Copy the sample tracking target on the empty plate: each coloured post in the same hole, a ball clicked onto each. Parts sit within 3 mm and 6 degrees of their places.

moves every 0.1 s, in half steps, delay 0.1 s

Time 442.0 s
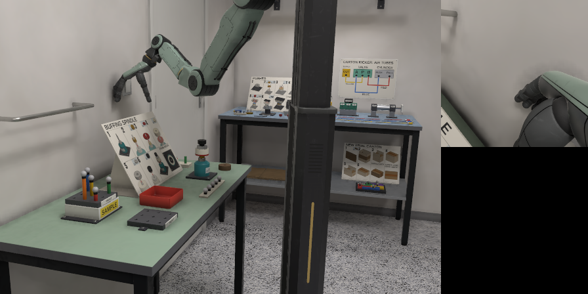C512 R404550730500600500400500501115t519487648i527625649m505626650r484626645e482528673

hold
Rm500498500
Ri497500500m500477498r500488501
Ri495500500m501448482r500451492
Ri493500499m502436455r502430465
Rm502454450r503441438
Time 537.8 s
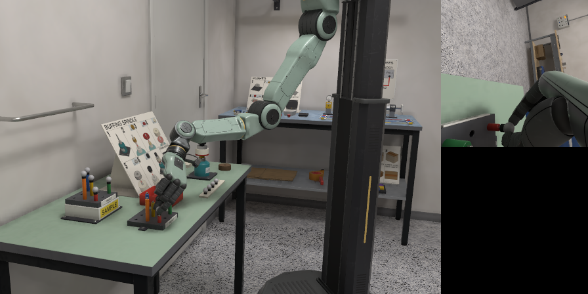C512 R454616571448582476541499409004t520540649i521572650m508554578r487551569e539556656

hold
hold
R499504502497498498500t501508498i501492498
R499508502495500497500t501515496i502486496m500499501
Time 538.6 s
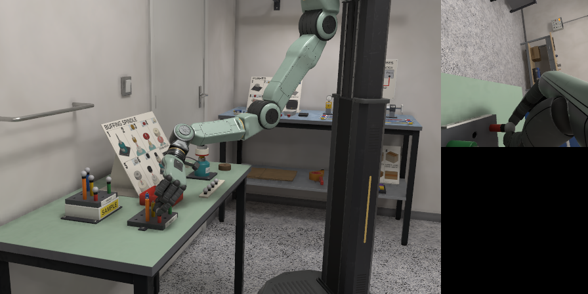C512 R454617571449581471541493409002t518542648i521572650m508553578r487551569e539555657

R501524503i503480493
R501520503499500497500
R500508500
R500488500503500499500
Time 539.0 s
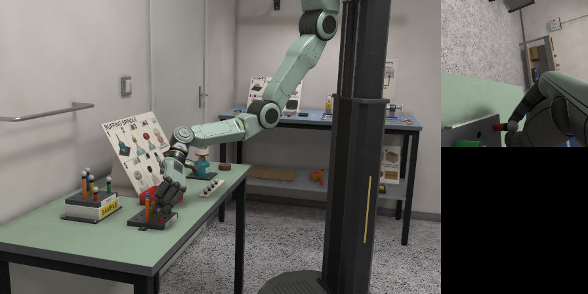C512 R453619571450581471540492409000t519547647i522568649m508554576r487552568e538555657

R504480501
R504476501
R504476501
hold
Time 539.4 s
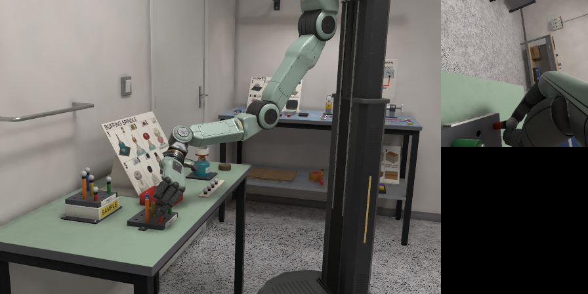C512 R453617571450582472540494409000t520550646i522564648m508554576r487552568e538555657

R508492503500498500500t501512496i502487495m500500499r500500499
hold
hold
Rt500489503i499507502m500498510r500497509
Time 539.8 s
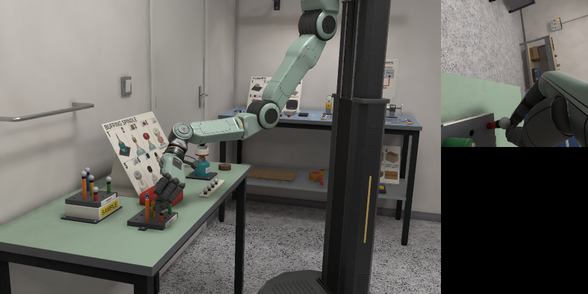C512 R453616571449581472541494409000t519551646i522564648m508554576r487552567e538555657

Rt500486503i498511502
Rt500484502i498514501
Rt501488501i499512500m500500503r500499506
Rt500494500i499506500m500500503
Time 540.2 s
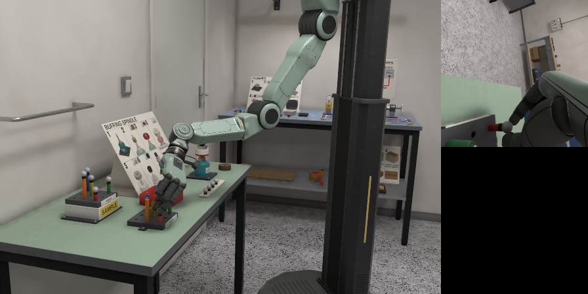C512 R454616571450582472541494409011t519535649i521578650m508552586r487549577e539556657

Rt500498500i499501500
R500500500i500499500m500500503
Rm500501502
Ri500499500
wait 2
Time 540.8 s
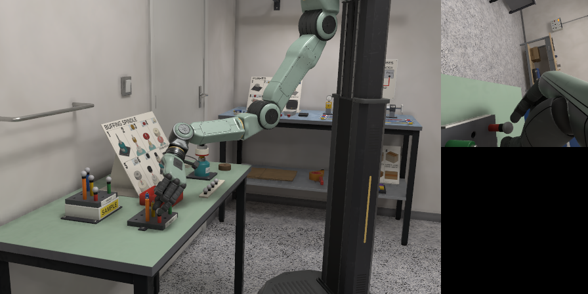C512 R454616571450582472541494409014t519533649i520579650m508553590r487548580e539556657

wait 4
R500502500
R503504499t500502500i500498500
Rt500505500i500495500
hold
Rt500505500i501495500
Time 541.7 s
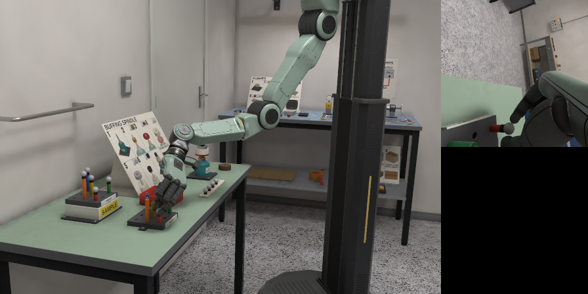C512 R454616571450582472541494409009t519536649i521576650m508553590r487548580e539556657

Rt500504500i501495500
Rt500504500i501495500
Rt500501499i500498499
Rt501505498i501495498m500500498r500501498
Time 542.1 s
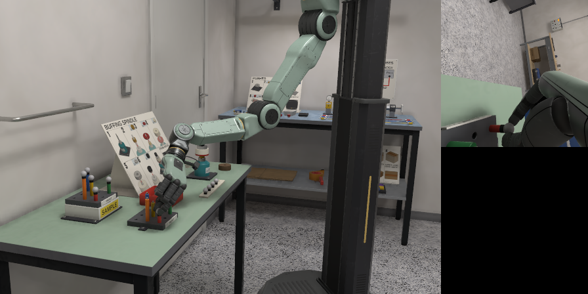C512 R454616571450582472541494409004t519539649i521573651m508553590r487548580e539556657

Rt501506498i501494498m500499496r500500496
hold
Rm500500496r500500496
Rm500500496r500500497
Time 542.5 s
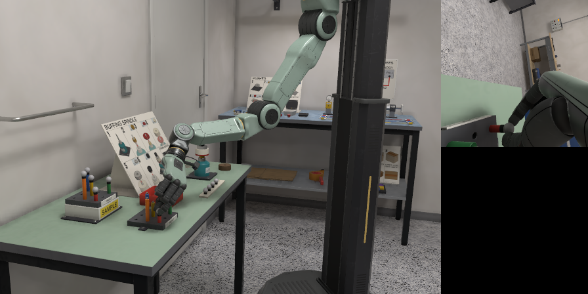C512 R454616571450582472541494409003t520540648i522572650m508552585r487548576e539556657

Rm500500496r500500497
Rm500500496r500500497
R500496500
R502492501m500500497r500501497
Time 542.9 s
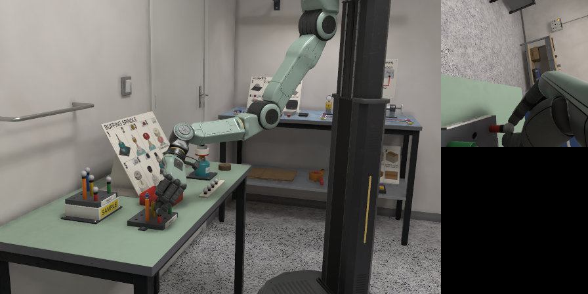C512 R454616571450582472541494409003t520540648i522572650m508552581r487548572e539556657

hold
R500498500m500501498r500501498
hold
Rr500502499
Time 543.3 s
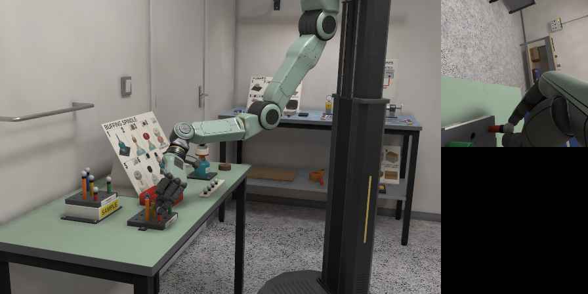C512 R454615571450582472541494409004t520540648i522572650m508553578r487550569e539556658

hold
R500504500
R500508500t500504499i500496499
Rt500501500i500499500
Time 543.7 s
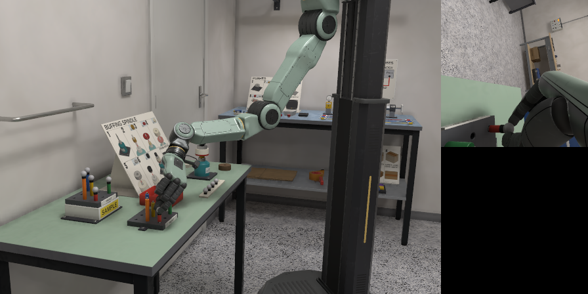C512 R454616571450582472541494409004t520540648i521572650m508553578r487551569e539556657

Rt500499500i500501500r500499500
hold
Rt500499500i500501500
Rt500499500i500501500
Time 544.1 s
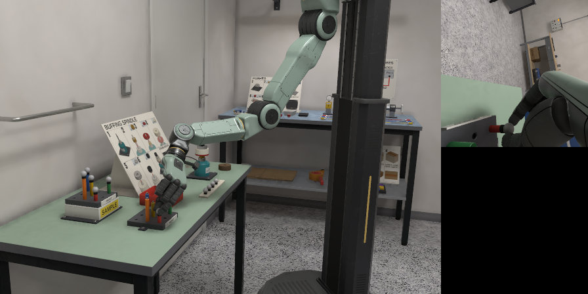C512 R454616571450582472541494409006t519538648i521573650m508553578r487550569e539556657

Rt501497500i500503500
Rt500496500
Rt500497500i499503500m500500502r500499503
Ri499502500m500501504r500499506
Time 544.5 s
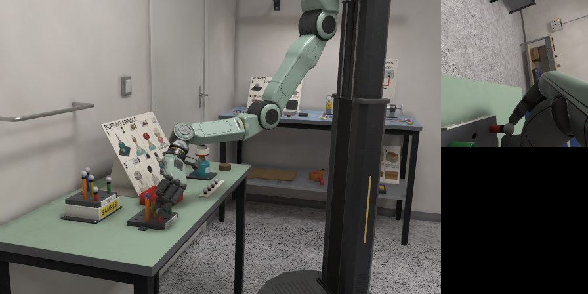C512 R454617571450582472541494409011t520535649i521576650m508553578r487550569e539556657

Ri499502500m500501505r500499507
Rm500499508r500499507
Rm500498505
Rm499499505r500500503
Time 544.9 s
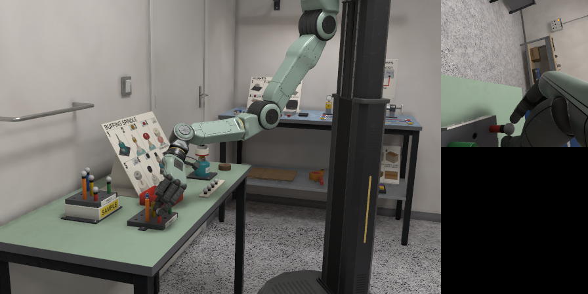C512 R454617571450582472541494409012t519534648i520579650m508553586r487548578e539556657

hold
R500496500t500498500i500501500m500500503r500500501
R500480500t500497500i500503500
R504464505t500497500m500500501
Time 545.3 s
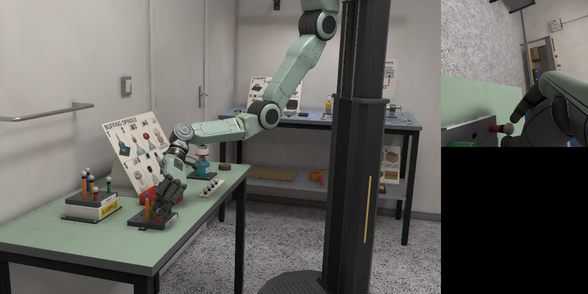C512 R454616571450582472541494409013t519533648i521579650m508552589r487549580e539556658

R515464524500502500500
R528474548500504500500
R539488571502504501500
R543496586503504499500
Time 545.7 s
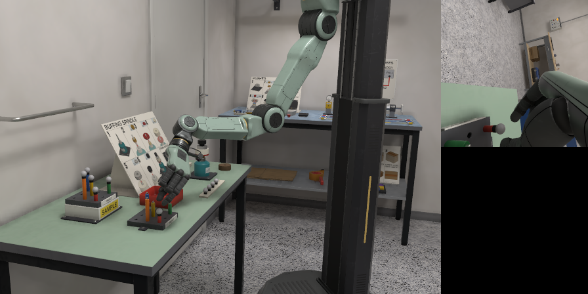C512 R459609578449582473539494408017t519531649i521581650m508552590r487549580e548563665

R543502594503504499500
R541504594
R538504598
R535504600503500499500
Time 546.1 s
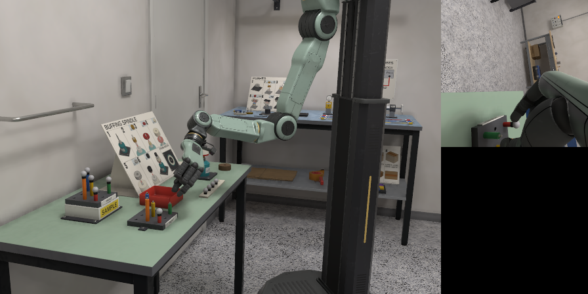C512 R468609599448582474538495407017t519531649i521581650m508552590r487548580e562570677

R535506600504502501500
R535506600
R533506599
R533506599
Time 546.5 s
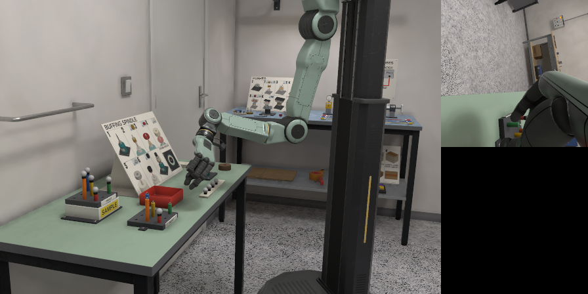C512 R476609621448582476537496407017t519531649i521581650m508552590r487548580e574574685

R532506600503502499500
R530506599
R532508600504502501500
R532510600
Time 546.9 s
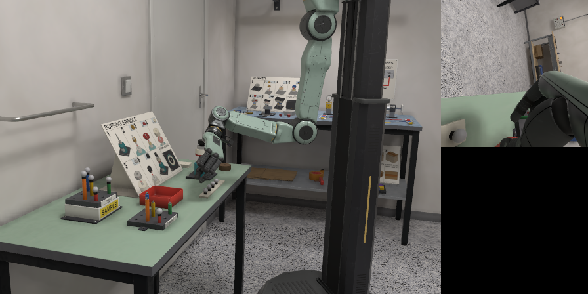C512 R484611645447582477536497407017t519531649i521581650m508552590r487548580e585575688

R530510599503504499500
R530510599503504499500
R530516599
R528520595504502501500
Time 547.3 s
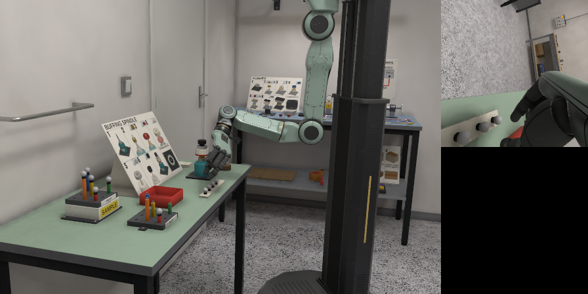C512 R492613667446581478534498406017t519531649i521581650m508552590r487548580e591575689

R523524580
R517524564504502498500
R509516537
hold
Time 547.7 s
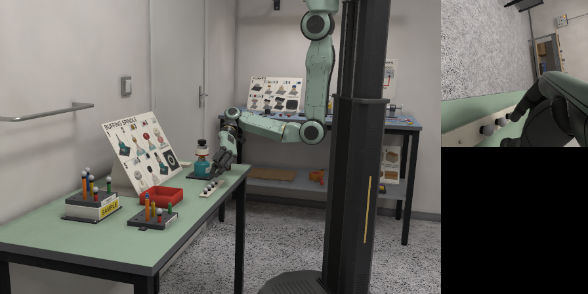C512 R496617681446582480533499406017t519531649i521581650m508552590r487548580e592575688

hold
R500500500
R502502501
R503516499
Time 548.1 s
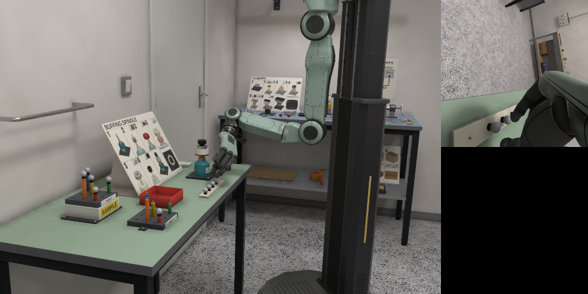C512 R496618681446582481533500406017t519531649i521581650m508552590r487548580e592575688

R503528499
R503530499
R502526501
R502516501
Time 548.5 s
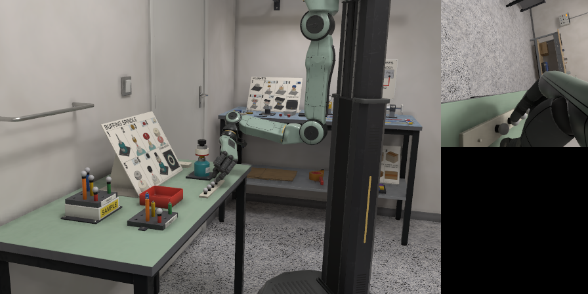C512 R496624681446582481533500406017t519531649i521581650m508552590r487548580e592575688

hold
hold
Rt500502500i500497500
Rt500505500i500494500
hold
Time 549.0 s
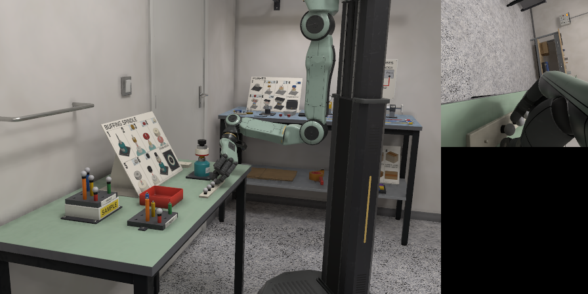C512 R496624681446582481533500406012t519534649i521577650m508552590r487548580e593575688

Rt500504500i500494500
Rt500504500i501494500
Ri501494500
Rt500504500i501494500
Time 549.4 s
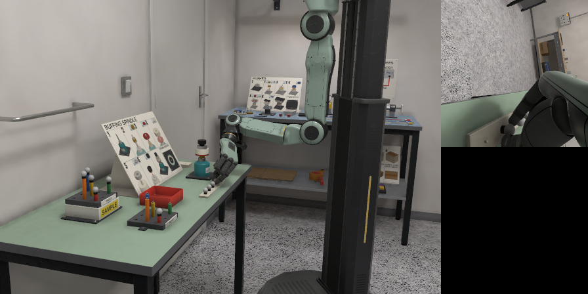C512 R496624681446582481533500406006t519537649i521572651m508552590r487548580e593575688

Rt500502499i500496498m500500499
Rt501506498i501493497m500500496r500500497
Rr500500496
Rt501508498m500500496
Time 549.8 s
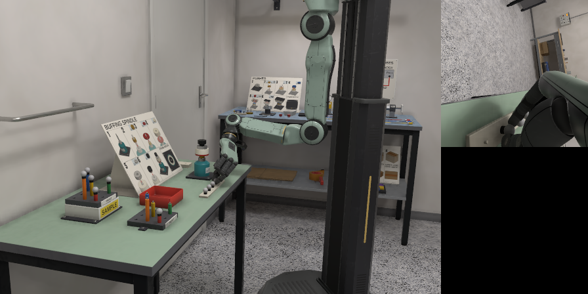C512 R496624681446582481533500406005t520538648i521571650m508552587r487549577e593575688

Rm500500496r500500497
R500502500t500507499m500500496r500500497
Ri501493499m500500496r500500497
Rm500500496r500500497
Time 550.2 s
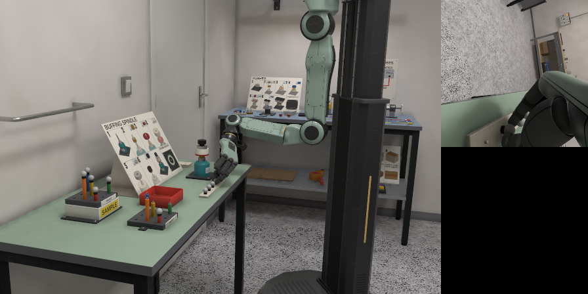C512 R496624681446582481533500406004t519538649i521571651m508553581r487549573e593575688

hold
Rt501506498m500501497r500501498
hold
R498492499
R499480497r500501498
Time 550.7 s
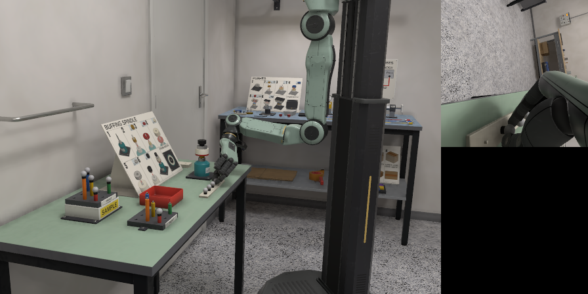C512 R497624681446582481533500406005t519538648i521571651m508554578r487550571e593575688

R493464488
R488454475
R474450449
R463452425500498500500
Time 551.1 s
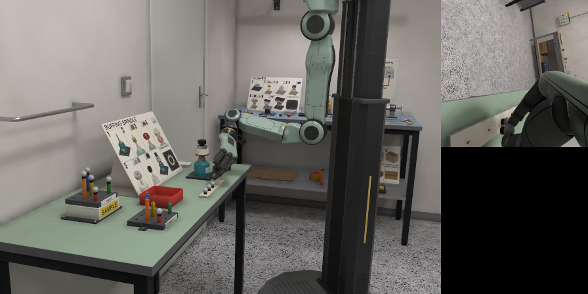C512 R493614675446582481533500406005t519538648i521571651m508554578r487550569e591575688

R458456415
R456460411497498501500
R457464409497496501500
R455468408497496501500
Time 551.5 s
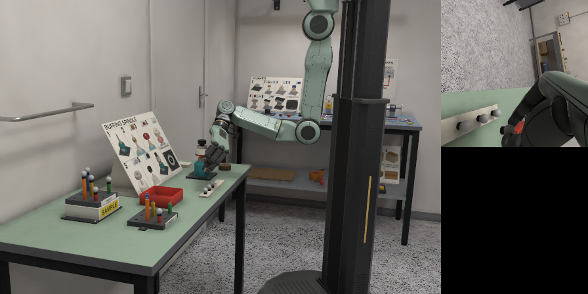C512 R485606658447583481534500406005t519538648i521571651m508554578r487550569e583575689

R455474405
R455478405497498501500
R455482405497496501500
R455486405
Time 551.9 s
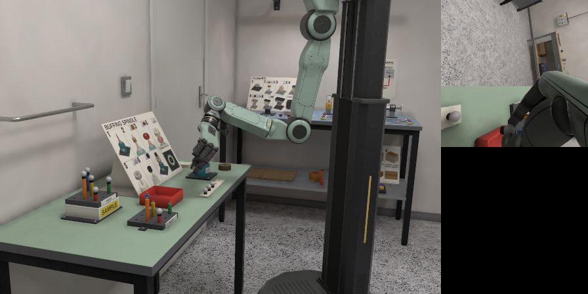C512 R475601637448583480536500407005t519538648i521571651m508554578r487550569e570573686

R453492404497498501500
R453496404497498501500
R453502404497496501500
R453504404
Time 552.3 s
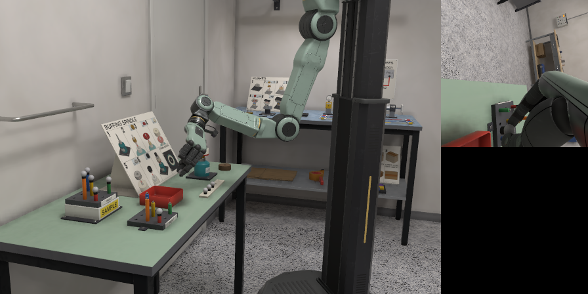C512 R464600616448583478538499407005t519538648i521571651m508554578r487550569e557569678

R453508404
R453512404499498502500
R455516408497496501500
R458518415497496501500
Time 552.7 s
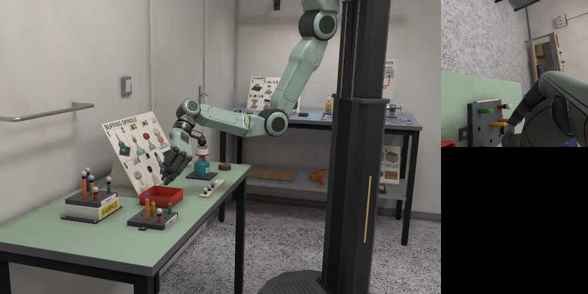C512 R454602595449583477539499408005t519538648i521571651m508554578r487550569e543561667

R470526440
R483532467
R493524488
hold
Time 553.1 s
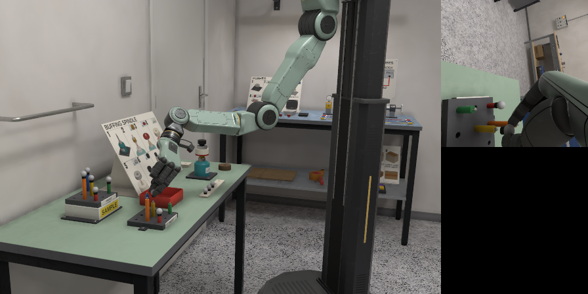C512 R448608583449583476540498409005t519538648i521571651m508554578r487550569e537556662

hold
Rt502506499
hold
R501504498
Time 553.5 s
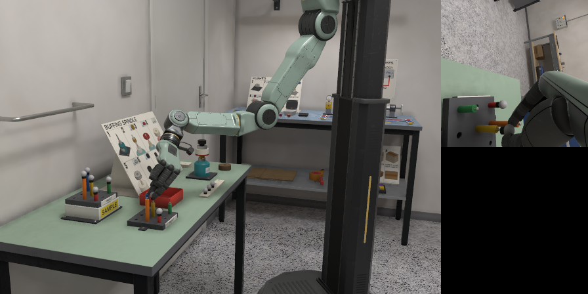C512 R448608583449582476541498409005t520538648i521571651m508554578r487550569e538557662

R503506499
R503508499
R500510500
hold
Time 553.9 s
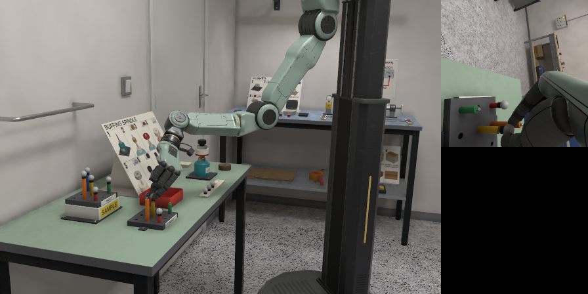C512 R448609583449582475540498409005t520538649i521570651m508554578r487550569e538557662

hold
R500498500
R500492500
R500492500
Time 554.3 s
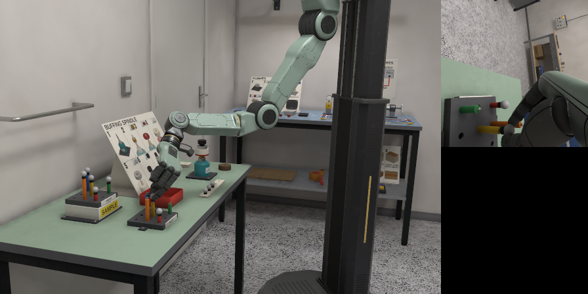C512 R448609583449582476541498409005t521538649i521570651m508554578r487550569e538557662

hold
hold
hold
R498502499
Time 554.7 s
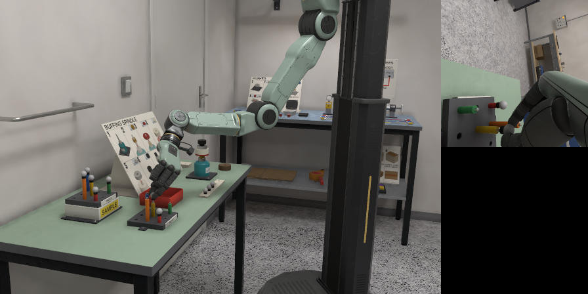C512 R448608583449582476541498409005t521538649i521570651m508554578r487550569e538557662

R498504499
R500506500
R500508500
R500506500
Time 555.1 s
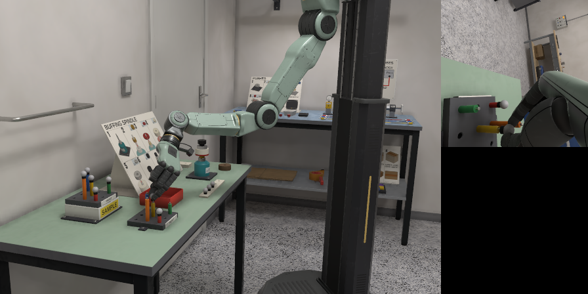C512 R448610583449582476541498409005t521538649i521570651m508554578r487550569e538556662

R500502500t500507498
hold
hold
R501504503496500499500t500511497i502488496m500500501r500500501
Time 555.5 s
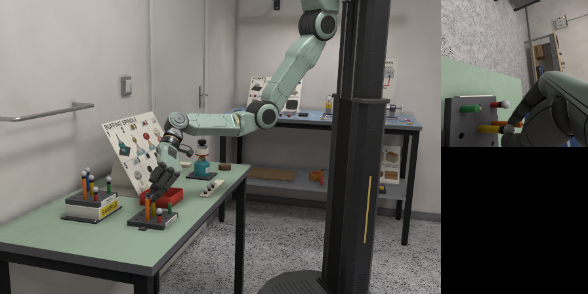C512 R448610583449582476541498409005t520538648i521571651m508554578r487550569e537556662

R499508502494500498500t501518495i503481493
R499512502495500497500t501520494i503479492m500500499r500501500
R499516502495500497500t503521494i504479492m500500498r499501499
R501520503r499501498
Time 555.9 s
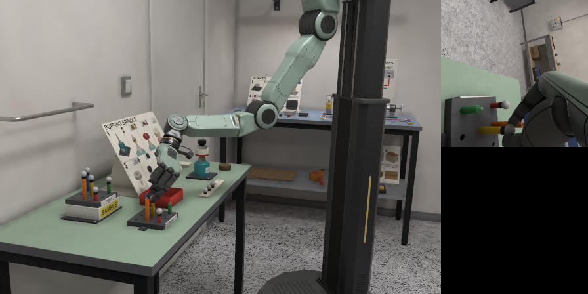C512 R448611583450582471540493409003t518539648i522570651m508554577r486551569e537556663

R502524501t504520494
R502526501499498497500m500500499
R500522500
R500510500501500498500
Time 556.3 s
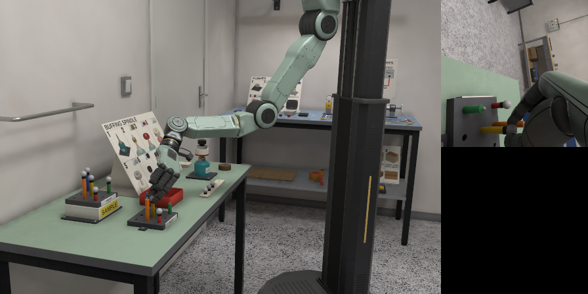C512 R448612583450581470541492409003t515540648i523570651m508554576r486552568e536556663

R503502499503500499500t509519494
R501502498
hold
hold
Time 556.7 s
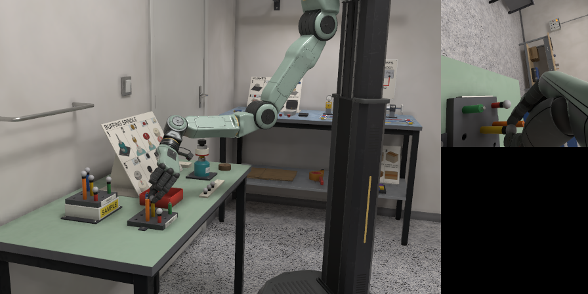C512 R448611583450582471541493409003t517540648i523570651m508554576r486552568e537556663

hold
R501500498503500499500t508516495i501482493
R501496498t509513496i501484494
R502492497502500501500t508512497i501486495
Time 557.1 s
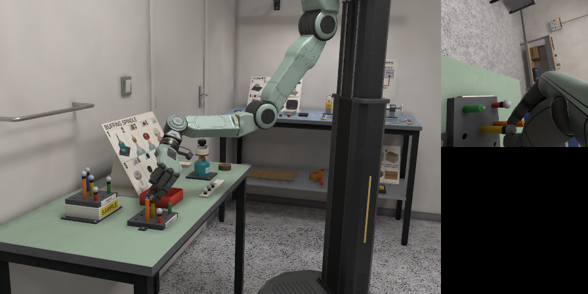C512 R448611583450582473541494409004t519539648i522570650m508554576r486552568e537556663

R501490498502500501500t507511497i501489496
R501494498502500501500t505511498i501490497
R500496500t500510498i501491497
hold
